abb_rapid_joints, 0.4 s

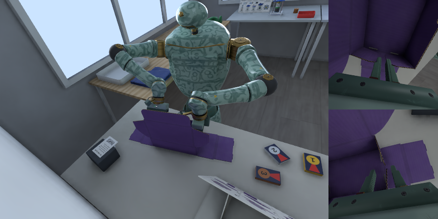R joints 126 26 -128 118 79 -68 121, 537 -116 856, 50 1 -87, 3 -100 0, 41. L joints 96 28 -85 91 120 -112 11, 549 125 860, 0 1 -100, -100 -4 0, 12. Torso joints 220. Base. Camera 1076 256 1508, -66 -38 -65, -37 91 -15
T_ROB_R: MoveAbsJ [125.5,25.9,-127.7,118.3,79.5,-68.4,120.5], vmax, fine, tool0;
T_ROB_R: g_MoveTo 41.0;
T_ROB_L: MoveAbsJ [96.0,28.4,-84.9,91.0,119.8,-112.2,11.5], vmax, fine, tool0;
T_ROB_L: g_MoveTo 12.4;
Set_torso [220.4];
Set_base [0.0,0.0,0.0];

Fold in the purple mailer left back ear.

T_ROB_R: MoveAbsJ [118.1,25.2,-126.6,111.4,75.1,-67.2,117.7], vmax, fine, tool0;
T_ROB_R: g_MoveTo 38.0;
T_ROB_L: MoveAbsJ [95.2,28.2,-84.9,90.4,119.0,-111.8,10.7], vmax, fine, tool0;
T_ROB_L: g_MoveTo 13.9;
